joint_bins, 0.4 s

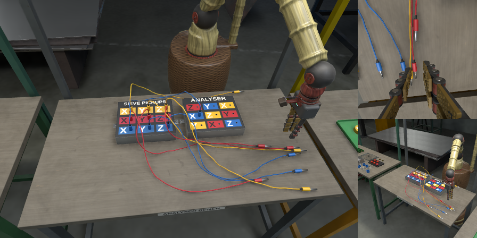R joints -20 24 29 74 6 51 -69, 647 256 110, 0 9 -100, -100 8 0, 24. Torso joints 184. Base. Camera 1162 -269 809, -66 10 -75, 11 99 3

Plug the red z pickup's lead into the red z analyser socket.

130 132 131 126 143 119 117 46 128 128 128 128
